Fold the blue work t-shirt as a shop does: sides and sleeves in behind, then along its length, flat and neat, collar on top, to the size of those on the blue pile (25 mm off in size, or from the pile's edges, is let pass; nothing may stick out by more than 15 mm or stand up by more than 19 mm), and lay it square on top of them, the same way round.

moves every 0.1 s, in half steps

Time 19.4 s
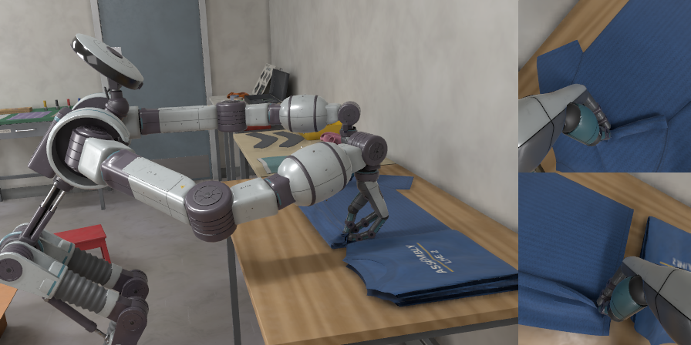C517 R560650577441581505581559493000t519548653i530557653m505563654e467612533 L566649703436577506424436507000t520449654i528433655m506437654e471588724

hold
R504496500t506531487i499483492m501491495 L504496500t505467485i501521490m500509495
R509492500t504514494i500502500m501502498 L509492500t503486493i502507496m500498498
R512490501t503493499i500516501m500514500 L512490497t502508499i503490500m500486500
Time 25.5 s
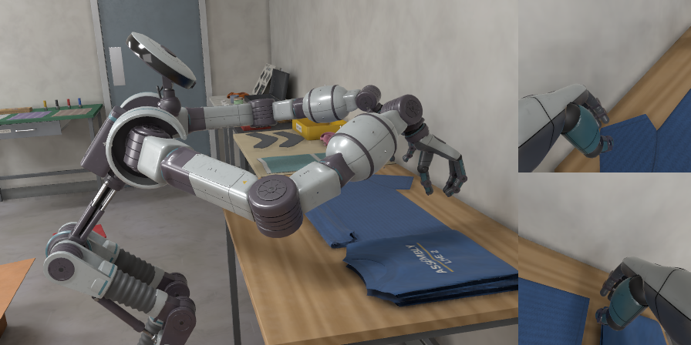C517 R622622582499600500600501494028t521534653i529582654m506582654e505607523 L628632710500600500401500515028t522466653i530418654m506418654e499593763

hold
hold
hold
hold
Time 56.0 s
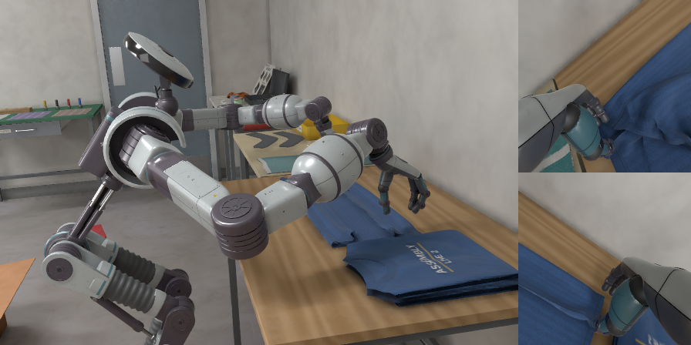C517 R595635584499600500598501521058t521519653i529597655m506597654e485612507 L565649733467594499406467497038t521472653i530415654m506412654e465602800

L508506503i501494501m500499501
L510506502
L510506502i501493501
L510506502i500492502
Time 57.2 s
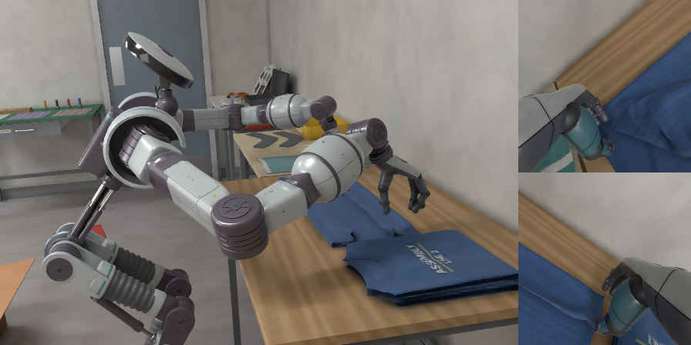C517 R595635584499600500598500521058t521519653i529597655m506597654e485612507 L570649735466594499406466497040t521472653i530413654m506411655e468602798

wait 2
Lm499500500
L500502500500502500500t500504500i500486501m499496500
L499488498499504498500t500507500i500481500m500491499
L498476496500508496500t500510500i500478499m500487499e494484507
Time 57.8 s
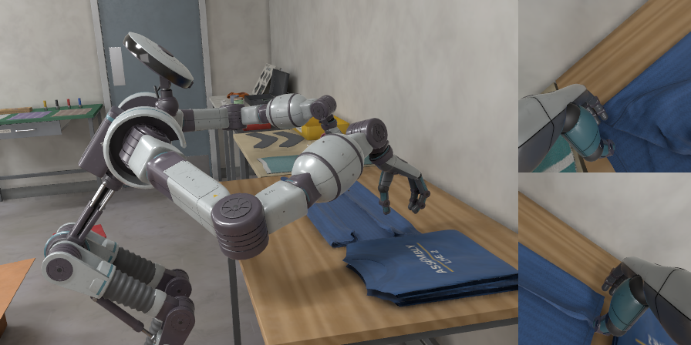C517 R595635584499600500598501521058t521519653i529597655m506597654e485612507 L570648734467595499405467498050t521475653i530403655m505407655e468602798

L498470495499512494500t500512500i500480498m501489500
L496474491499516492500t500512500i500491499m500491500
L499488487497520493500i500502500
R500500500 L502498486497522493500i500508501
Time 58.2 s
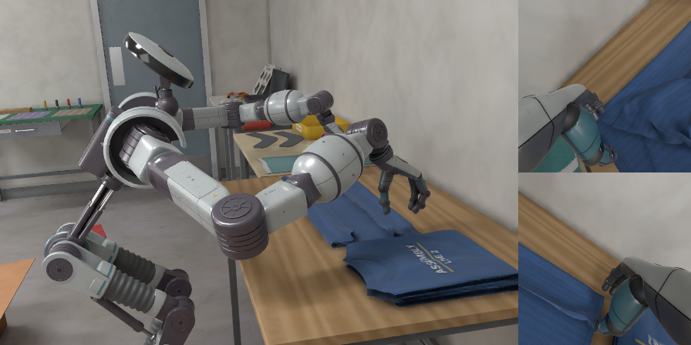C517 R595635584499600500598501521058t521519653i529597655m506597654e485612507 L570643733473596502404473510077t521488653i530387654m506395654e466600799

L503502481497522493500
L503500477497520493500
L505498476497520493500
L506500473495522493500
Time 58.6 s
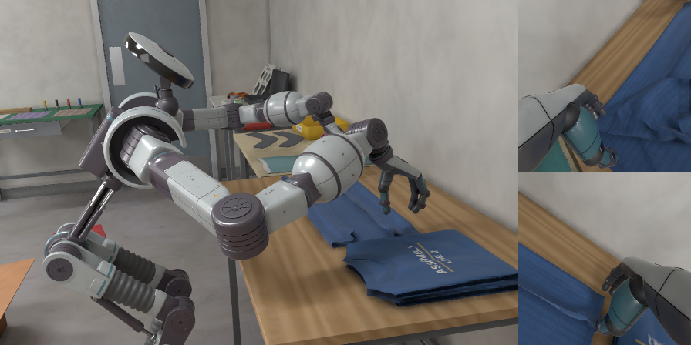C517 R595635584499600500598501521058t521519653i529597655m506597654e485612507 L571643728479598504406478526076t521490653i530394654m506394654e466602799

L506502473495522493500
L505502472498520495500
L504502470498520495500e507500495
L506502469497522493500
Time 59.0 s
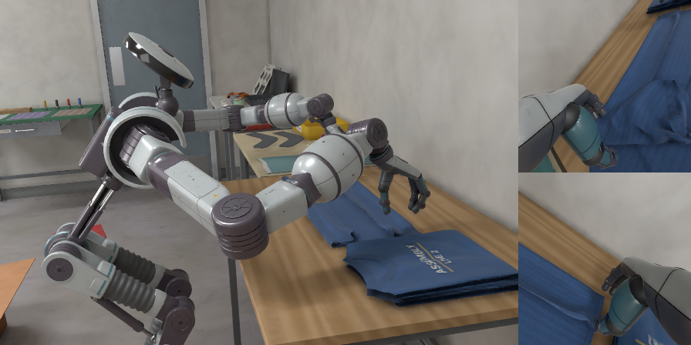C517 R595635584499600500598501521058t521519653i529597655m506597654e485612507 L572643722484599505410483541076t521490653i530394654m506394654e468603798

L506500469495522493500
L506502469495522493500
L507502471497520493500
L505502472497520493500
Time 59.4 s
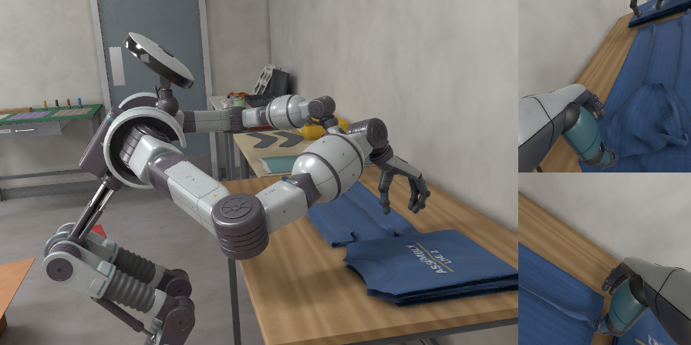C517 R595635584499600500598501521058t521519653i529597655m506597654e485612507 L574644715490599505417489555076t521490653i530394654m506394654e470605796

L505502472495522493500
L505504472495522493500
L504504474497522493500
L501506478497520493500
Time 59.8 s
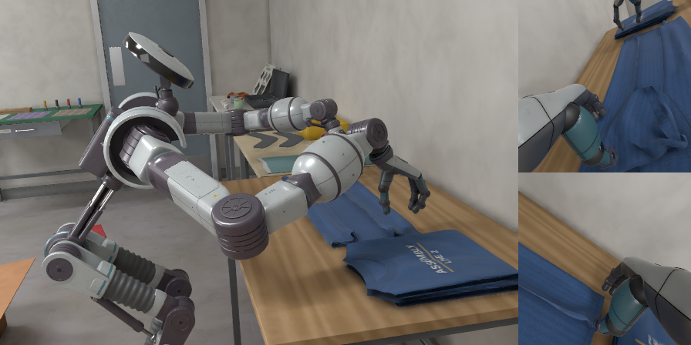C517 R595635584499600500598501521058t521519653i529597655m506597654e485612507 L575644709496600503427495568076t521490653i530394654m506394654e471608794

L496508480496520495500
L489516481494520496500
L484522483494520496500
L481524487496516495500e489514505
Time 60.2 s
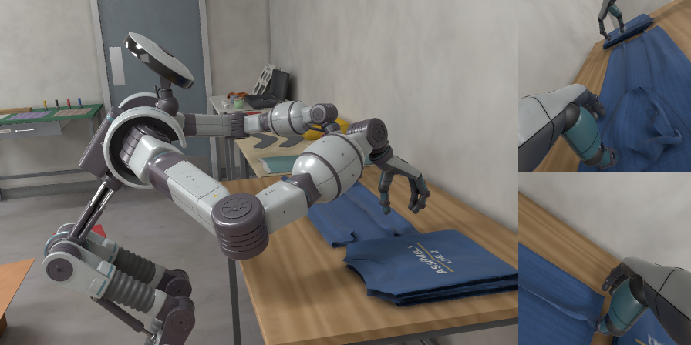C517 R595635584499600500598501521058t521519653i529597655m506597654e485612507 L574647705500600500438500579076t521490653i530394654m506394654e471612793

L484520489497512497500e490506507
L487512490e495506502
L490506491
L488502492
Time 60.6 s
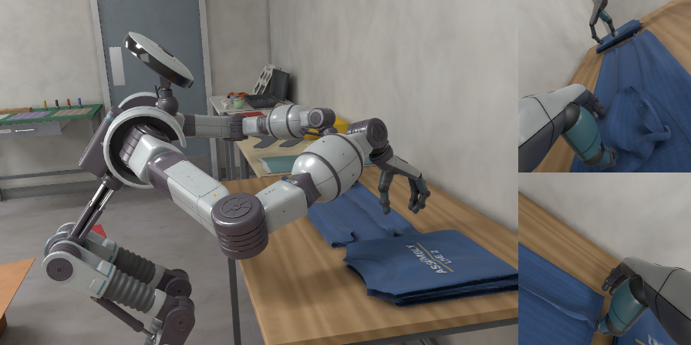C517 R595635584499600500598501521058t521519653i529597655m506597654e485612507 L571650703501600499443502582076t521490653i530394654m506394654e469614794

L484502489
L479502487
L477502484
L475502483
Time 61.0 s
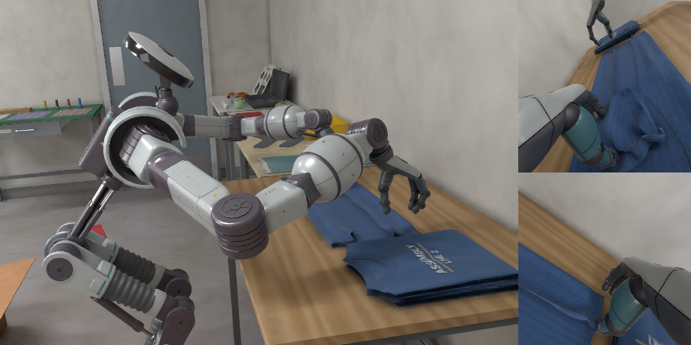C517 R595635584499600500598501521058t521519653i529597655m506597654e485612507 L567651700501600499443502582076t521490653i530394654m506394654e468614795

L475500483
L475500483
L475500483
L475502483
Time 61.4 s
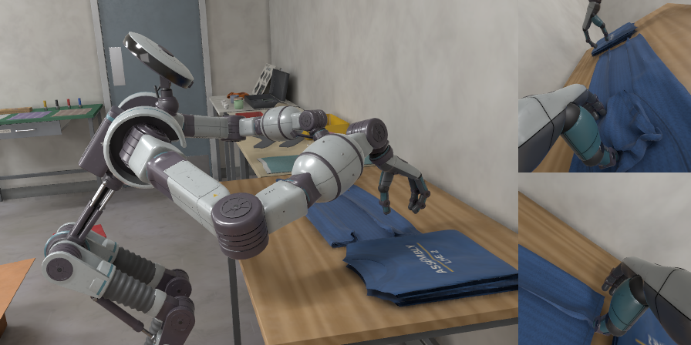C517 R595635584499600500598501521058t521519653i529597655m506597654e485612507 L561651696501600499443502582076t521490653i530394654m505394654e467615796

L476502485
L476500485500502500500e494496507
L476500485t501500500e496494506
L475500483t501500501i500501500
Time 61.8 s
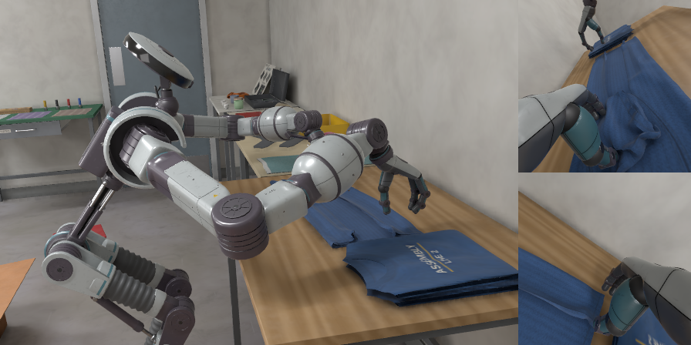C517 R595635584499600500598501521058t521519653i529597655m506597654e485612507 L556650693501600499443502582076t521490653i530394654m505394654e466614797

L475502483
L475500483t502500501
L475502483t502499500
L475502483t501501500i500501500
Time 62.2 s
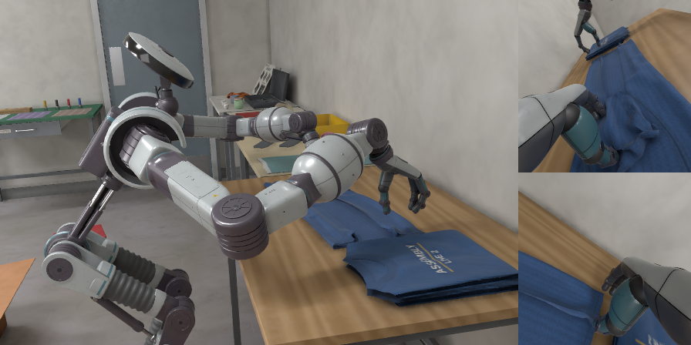C517 R595635584499600500598501521058t521519653i529597655m506597654e485612507 L551651689501600499443502582076t521490654i530395654m505394654e465615798

L475502483t500496499i500504500m500502500
L475500483t500491500i500508500m500504500
L476500485t501490500
L476500485t501493500i500506500m500504500
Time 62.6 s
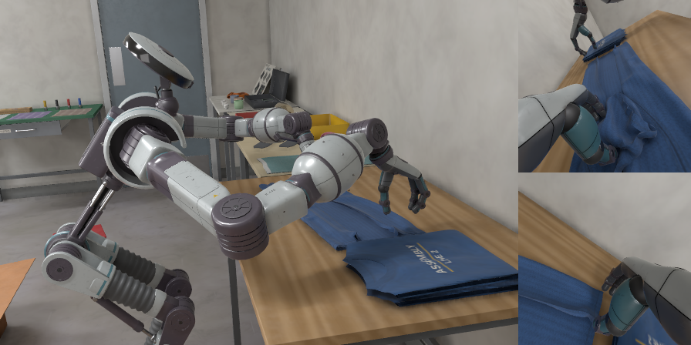C517 R595635584499600500598501521058t521519653i529597655m506597654e485612507 L545651685501600499443502582065t521484653i529401654m506397654e464615798

L478502486i500504500m500504500
L481502487m500504500
L487500490m500503500
L491500495i500502500m500503500e499494503
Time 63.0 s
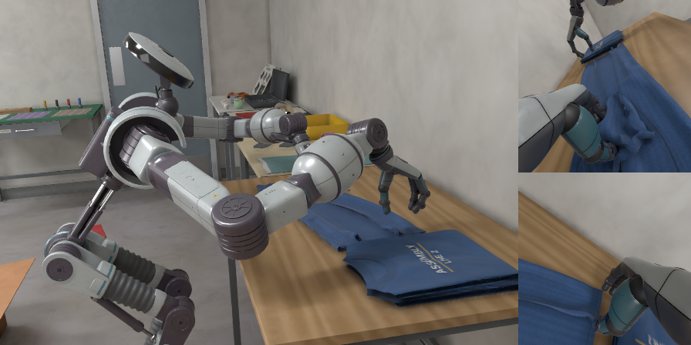C517 R595635584499600500598501521058t521519653i529597655m506597654e485612507 L541651683501600499443502582058t521481653i529404654m506402654e464616798

hold
hold
Li500502500m500501500
hold
hold
Lm500501500
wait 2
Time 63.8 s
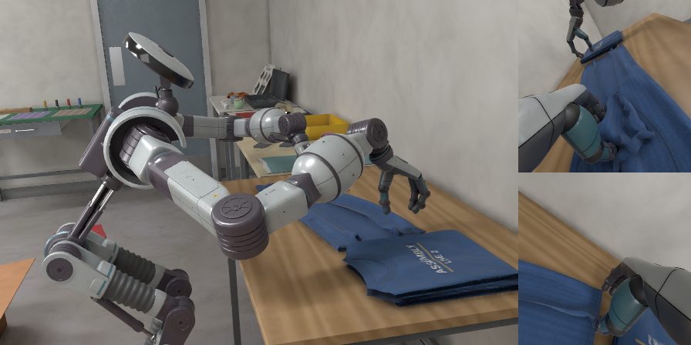C517 R595635584499600500598501521058t521519653i529597655m506597654e485612507 L541651682501600499443502582055t522480653i529406655m506405654e464615798

L503502501
L505502502
L510500507
L513500510t499500500
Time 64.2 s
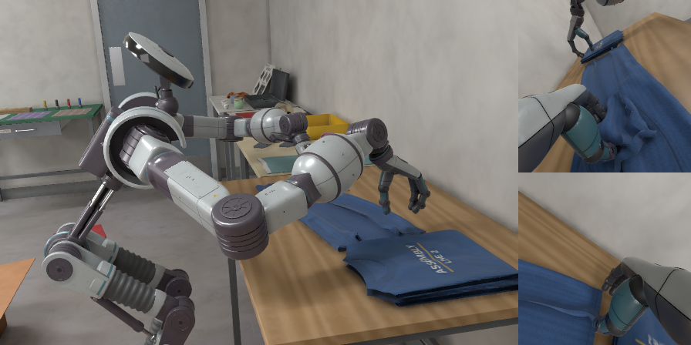C517 R595635584499600500598501521058t521519653i529597655m506597654e485612507 L542650683501600499443502582055t522480653i529406655m506405654e464615798

L518500512
L521502513
L519500513
L519500513
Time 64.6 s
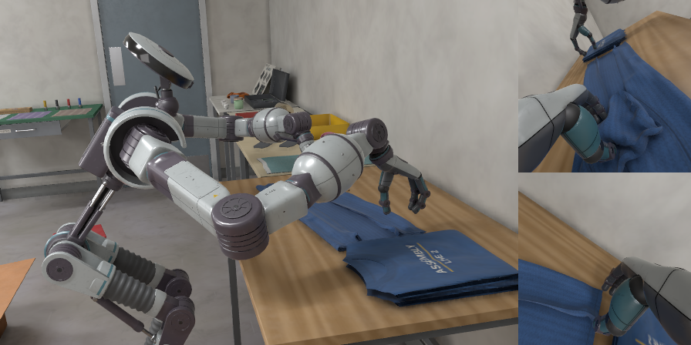C517 R595635584499600500598501521058t521519653i529597655m506597654e485612507 L546650686501600499443502582055t522480653i529406655m506405654e464615798

L521500513
L521502513m500501500
L519502513
L519500513
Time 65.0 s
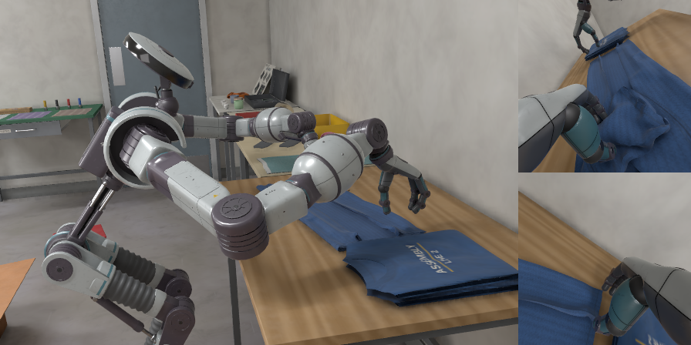C517 R595635584499600500598501521058t521519653i529597655m506597654e485612507 L551651689501600499443502582054t522480653i529406655m506405654e465615798

L519500513
L521500513
L521500513
L519500513i500501500e504492498
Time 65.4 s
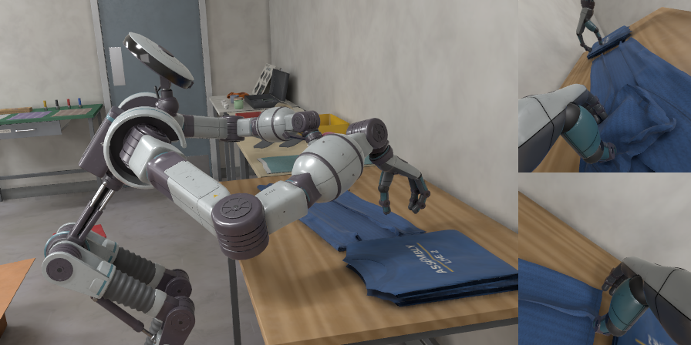C517 R595635584499600500598501521058t521519653i529597655m506597654e485612507 L555651692501600499443502582054t521480653i529406655m506406654e465615797

L519500513
L519500513
L519502513t500499500
L519502513
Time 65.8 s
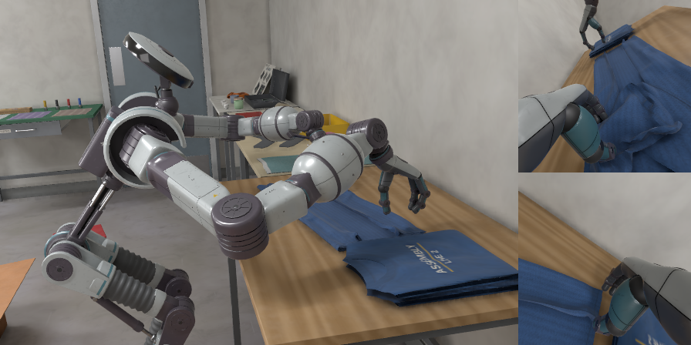C517 R595635584499600500598501521058t521519653i529597655m506597654e485612507 L559651695501600499443502582054t522480653i529407655m506406654e466614797

L521500513
L521500513
L519500513
L519500513
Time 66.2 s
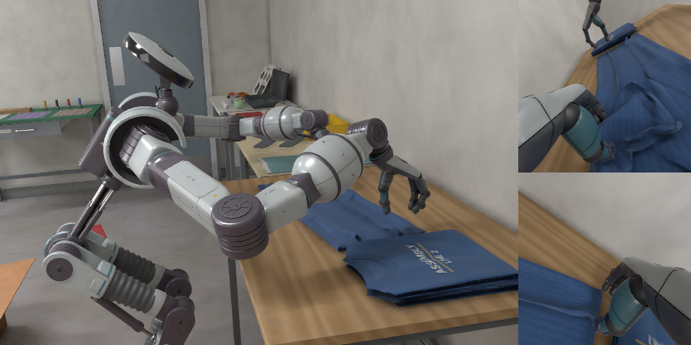C517 R595635584499600500598501521058t521519653i529597655m506597654e485612507 L563651698501600499443502582053t522480653i529407654m506406654e467614796

L519500513
L520500515
L519500513
L521500513
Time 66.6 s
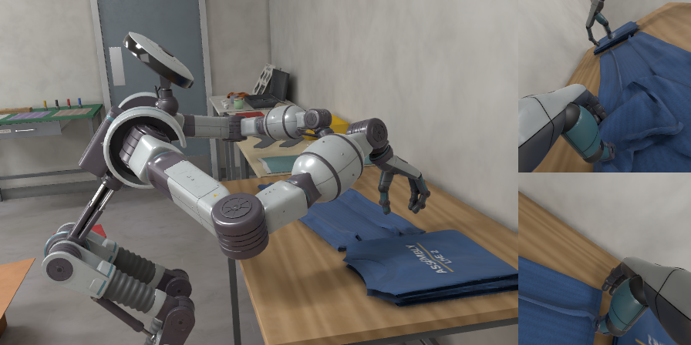C517 R595635584499600500598501521058t521519653i529597655m506597654e485612507 L567650701501600499443502582053t522480653i529407655m506406654e468614795

L518502512
L516502511e504494498
L513502510e504492498
L512500508
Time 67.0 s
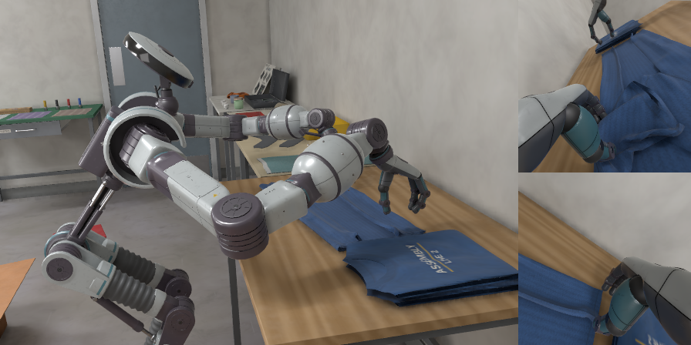C517 R595635584499600500598501521058t521519653i529597655m506597654e485612507 L570651703501600499443502582053t522480653i529407655m506406654e469614794

hold
hold
hold
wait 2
L500494500
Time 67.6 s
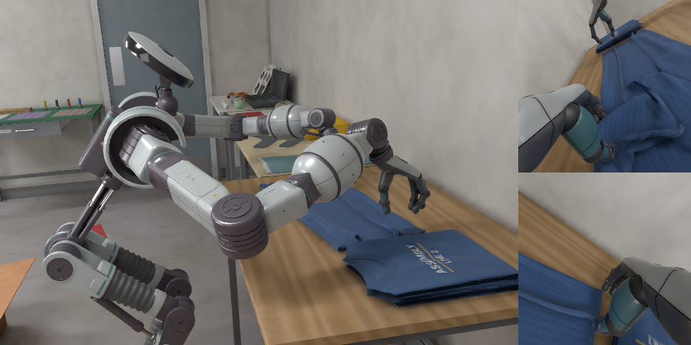C517 R595635584499600500598501521058t521519653i529597655m506597654e485612507 L571651703501600499443502582053t522480653i529407655m506406654e469614794

L500484500t500496500i500503500m500502501
L500476500t500491499i500506499m500503500
L500470500t501486498i500509499m500505499
L497470499t501486498i500509499m500506499
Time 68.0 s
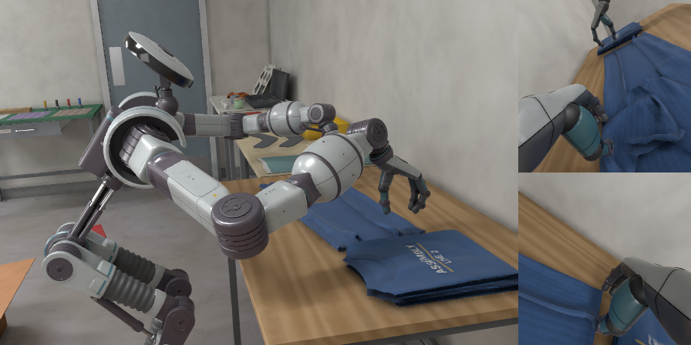C517 R595635584499600500598501521058t521519653i529597655m506597654e485612507 L571645703501600499443502582037t522470652i529414654m506409654e470612794

L496472500t499503501i500498501m500500501
L487474499501502502500t499504501i501498501m500502501
L480474500501504502500t499504501i500499501m500500501
L471476498500504500500t500493499i500505499m500502499
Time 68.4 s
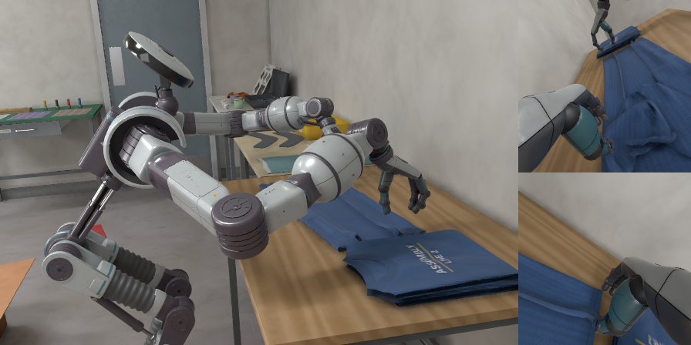C517 R595635584499600500598501521058t521519653i529597655m506597654e485612507 L568640703501600499445501583038t521471653i530414655m506411655e470609795

L473484499t500499500i500501500m500502500
L487494499i500498500m500502500
hold
hold
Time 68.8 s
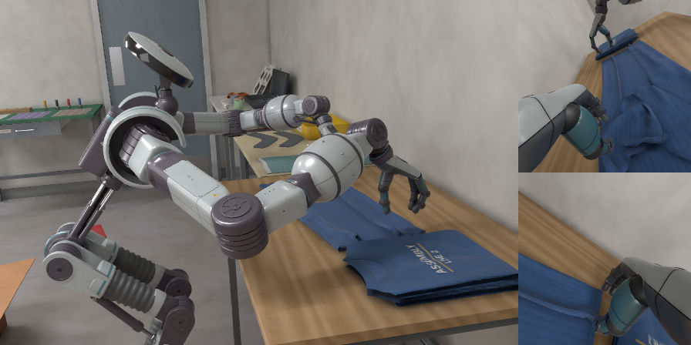C517 R595635584499600500598501521058t521519653i529597655m506597654e485612507 L565638703501600499445501584036t521470653i530414654m506413654e468609796

L494500501500502500500t500499500i500503500m500503500
L487498499t500498500i500502500m500501500
L479500498500504500500t501488498i500508499m500504499
L472500497500506500500t500499500i500501500m500502500
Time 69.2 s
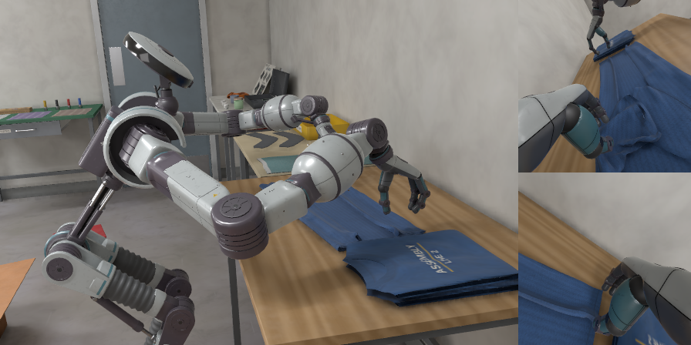C517 R595635584499600500598501521058t521519653i529597655m506597654e485612507 L562638702501600499447501585027t522464652i530418654m506416654e467609797

L468500497501508502500t500495499i500504499m500503499
L468500497501508502500t499504501i500498500m500500501
L468500497500508500500
L469500499500508500500t500503501
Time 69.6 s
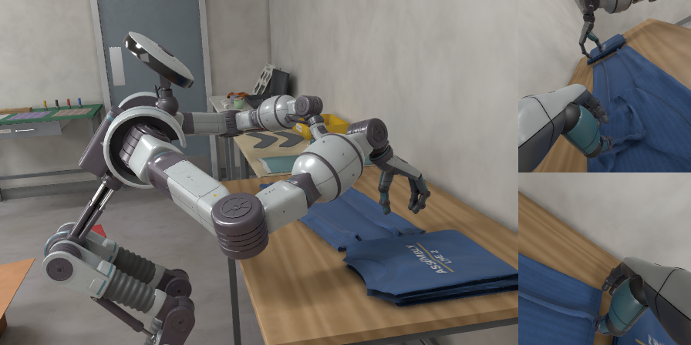C517 R595635584499600500598501521058t521519653i529597655m506597654e485612507 L555638702501600500452501588028t521466653i530418654m506417655e464610800

L468500497501508502500i500499501
L470500496501508502500
L471500498501508502500e489494509
L471502498501508502500
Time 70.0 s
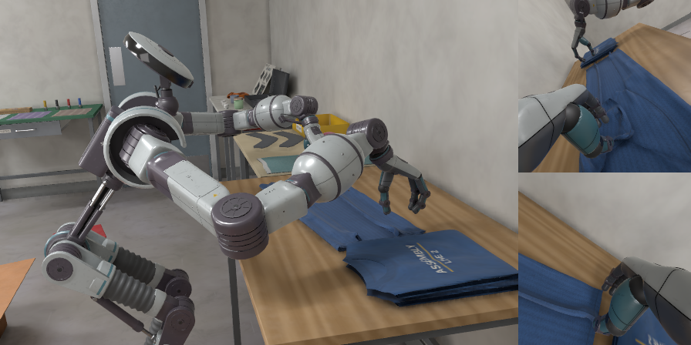C517 R595635584499600500598501521058t521519653i529597655m506597654e485612507 L548638701500600500457500590030t521467653i530417655m506417655e461610801

L468508497500508500500
L468516497500506500500
L471520500500504500500
L478524499498504501500
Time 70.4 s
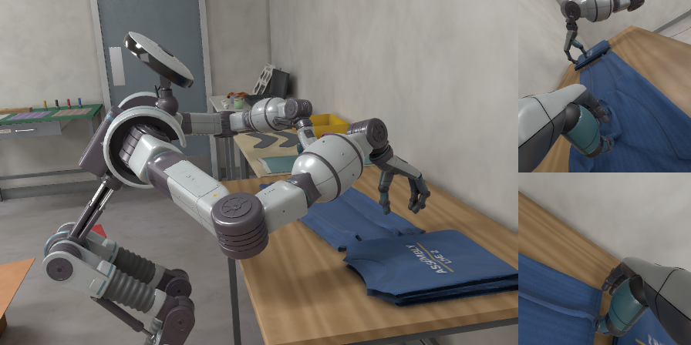C517 R595635584499600500598501521058t521519653i529597655m506597654e485612507 L542641701501600500461500592030t521467653i530417655m506417655e458611804

L486526498499504503500
L493526499
L497528499500502500500
L497528499
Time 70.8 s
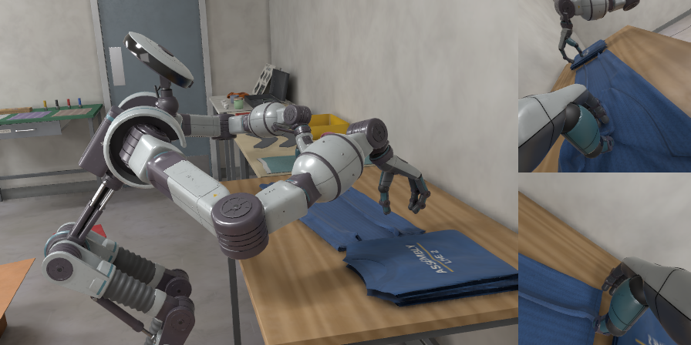C517 R595635584499600500598501521058t521519653i529597655m506597654e485612507 L540647700500600500463500593030t521467653i530417655m506417655e456614804

L500522500
L500516500
hold
L500504500
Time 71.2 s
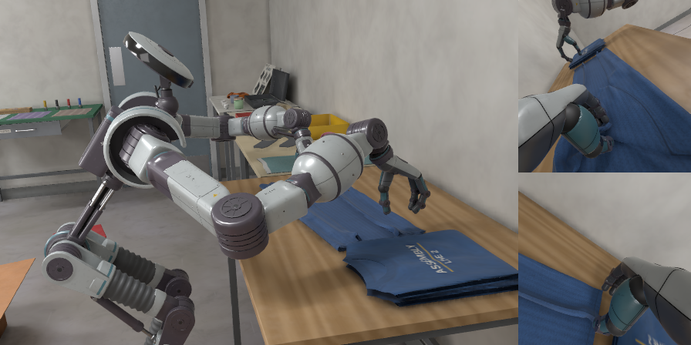C517 R595635584499600500598501521058t521519653i529597655m506597654e485612507 L540650700500600500463500593030t521467653i530417655m506417654e455616804

Lm500500499
hold
Lt500498500i500503500m500503500
L501500497t500495500i500506500m500504500
L502500495i500506500m500504500e504492500
Lt500496500i500506500m500505500
L503500497t500496500i500507499m500505500
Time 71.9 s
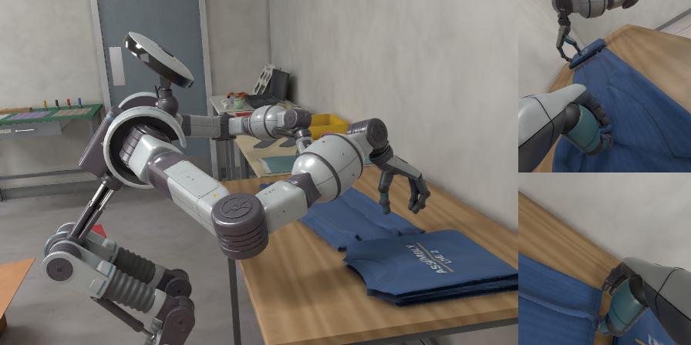C517 R595635584499600500598501521058t521519653i529597655m506597654e485612507 L540650700500600500463500593020t522462653i530423655m506421654e456615804

L503500497t500496500i500507499
L502500495t500496500i500506500m500505500
L502500495t500496500i500505500m500505500
Lt500496500i500505500m500505500
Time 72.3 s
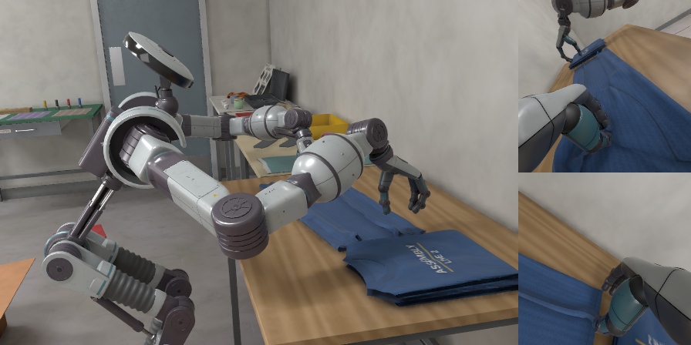C517 R595635584499600500598501521058t521519653i529597655m506597654e485612507 L541650699500600500463500593009t522458653i530430655m506427654e457615803

L501500497t500496500i500506500m500505500
Lt499496500i500505500m500505500
L500500500t499495500i500506499m500505500
Lt500495500i500505499m500505500
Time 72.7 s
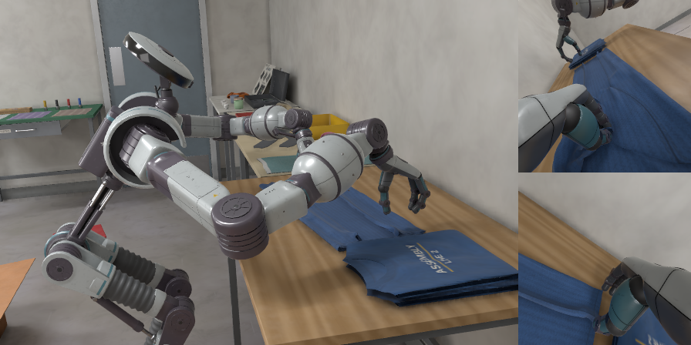C517 R595635584499600500598501521058t521519653i529597655m506597654e485612507 L541650698500600500463500593001t521455654i530435655m506433655e457615803

Lt500494500i500505499m500506500
Lt500498499m500506499
Lt501483495i499512496m500505497
Lt503469488i499521491m501509495
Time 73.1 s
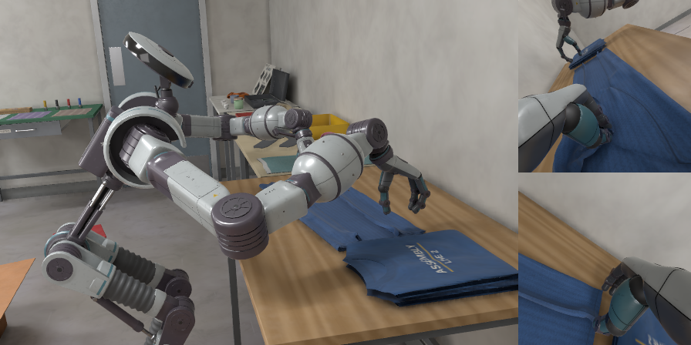C517 R595635584499600500598501521058t521519653i529597655m506597654e485612507 L541650698500600500463500593000t521455654i530436655m506437655e457615803

Lt505458481i498527487m501512493
hold
hold
L500496500
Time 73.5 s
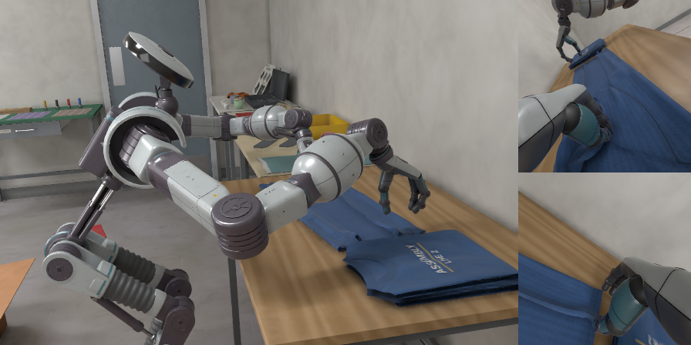C517 R595635584499600500598501521058t521519653i529597655m506597654e485612507 L541650698500600500463500593000t522453654i531436655m504440653e457615803

L500490500
L497482499
L494478496
L493476494
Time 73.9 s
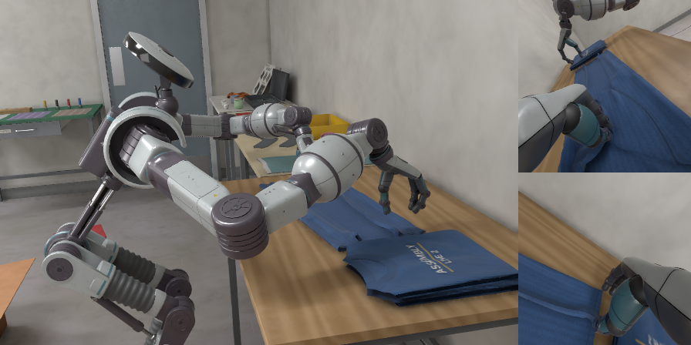C517 R595635584499600500598501521058t521519653i529597655m506597654e485612507 L540647698500600500463500593000t522453654i531436655m504440653e457614803

L490478493
L490480491
L488482492
L488486492
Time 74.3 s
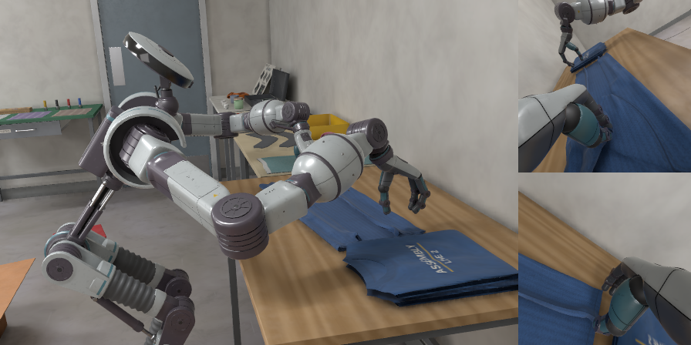C517 R595635584499600500598501521058t521519653i529597655m506597654e485612507 L538642696500600500463500593000t522453654i531436655m504440653e458612803

L490492493
hold
hold
L500500500
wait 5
